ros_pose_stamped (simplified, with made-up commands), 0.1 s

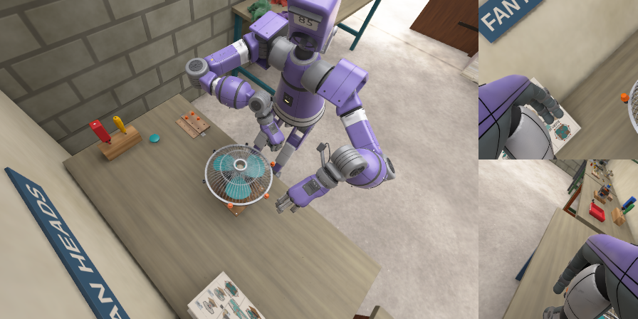R 266 105 225, -1 2 -100, 8 100 2, 10, tips 15 29 125, 15 64 126, 7 43 74, -10 40 66. L 478 320 359, 10 -3 -99, -96 25 -10, 64, tips 15 -7 124, 24 -86 125, 7 -87 125, -10 -40 66. Base. Camera 806 340 1040, -41 -30 -86, -70 71 8
right_pose: {position: {x: 0.2656, y: 0.1053, z: 0.2255}, orientation: {x: -0.041, y: -0.999, z: -0.009, w: 0.007}}
right_gripper: {position: 0.0098}
right_thumb: {thumb_x: 0.0152, thumb_y: 0.0288, thumb_z: 0.1245}
right_index: {index_x: 0.0150, index_y: 0.0642, index_z: 0.1258}
right_middle: {middle_x: 0.0065, middle_y: 0.0431, middle_z: 0.0738}
right_ring: {ring_x: -0.0098, ring_y: 0.0403, ring_z: 0.0657}
left_pose: {position: {x: 0.4779, y: 0.3205, z: 0.3590}, orientation: {x: -0.610, y: 0.790, z: -0.042, w: 0.031}}
left_gripper: {position: 0.0644}
left_thumb: {thumb_x: 0.0152, thumb_y: -0.0067, thumb_z: 0.1244}
left_index: {index_x: 0.0239, index_y: -0.0857, index_z: 0.1253}
left_middle: {middle_x: 0.0067, middle_y: -0.0865, middle_z: 0.1254}
left_ring: {ring_x: -0.0099, ring_y: -0.0402, ring_z: 0.0660}
base: {forward: 0.0000, left: 0.0000, turn_left: 0.000}

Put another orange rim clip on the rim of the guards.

right_pose: {position: {x: 0.2661, y: 0.1007, z: 0.2320}, orientation: {x: -0.028, y: -1.000, z: -0.009, w: 0.007}}
right_gripper: {position: 0.0105}
right_thumb: {thumb_x: 0.0153, thumb_y: 0.0285, thumb_z: 0.1246}
right_index: {index_x: 0.0150, index_y: 0.0651, index_z: 0.1258}
right_middle: {middle_x: 0.0063, middle_y: 0.0429, middle_z: 0.0733}
right_ring: {ring_x: -0.0098, ring_y: 0.0404, ring_z: 0.0657}
left_pose: {position: {x: 0.4776, y: 0.3202, z: 0.3592}, orientation: {x: -0.610, y: 0.790, z: -0.042, w: 0.031}}
left_gripper: {position: 0.0647}
left_thumb: {thumb_x: 0.0153, thumb_y: -0.0065, thumb_z: 0.1243}
left_index: {index_x: 0.0238, index_y: -0.0853, index_z: 0.1253}
left_middle: {middle_x: 0.0067, middle_y: -0.0867, middle_z: 0.1254}
left_ring: {ring_x: -0.0099, ring_y: -0.0402, ring_z: 0.0661}
base: {forward: -0.0001, left: -0.0001, turn_left: 0.000}
